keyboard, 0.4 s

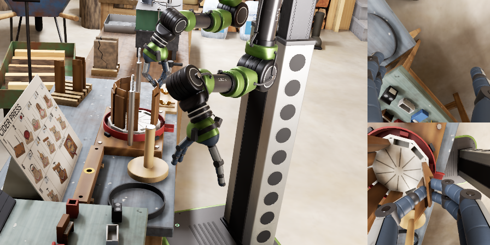R -42 693 1710, 9 100 3, 95 -10 31, 1, tips 0 -9 145, 12 9 146, -12 8 147. L 98 694 1129, 0 100 0, 77 0 -64, 126, tips 0 75 145, 12 -74 147, -12 -74 147. Base. Camera 905, 4 44 90, 100 -8 0

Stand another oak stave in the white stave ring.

R> a2 f8 s2 x1
